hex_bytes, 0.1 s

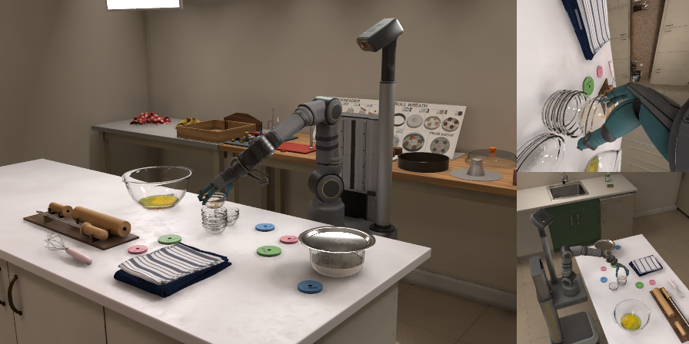R -144 503 1716, -40 80 46, -76 -1 -65, 72, tips 15 -5 104, 18 79 105, 3 81 105. Base. Camera 614, 0 24 97, 100 2 0

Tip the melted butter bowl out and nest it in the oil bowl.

83480383B800800800492800800800800800800800800800800800800
